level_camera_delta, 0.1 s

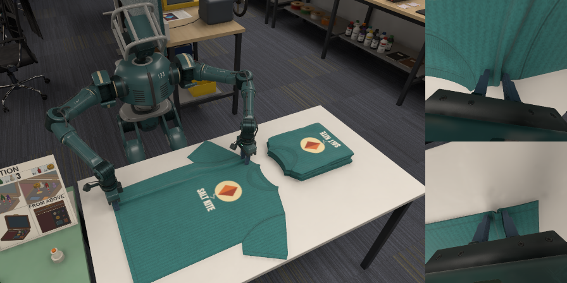R -418 1070 813, 0 100 0, -43 0 90, 29. L 150 1070 1080, -1 100 -1, -43 0 90, 29. Base. Camera 1084, 0 66 75, 100 1 0

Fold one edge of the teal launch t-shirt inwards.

R499506500500500500494 L500504500501500500493 B500500500
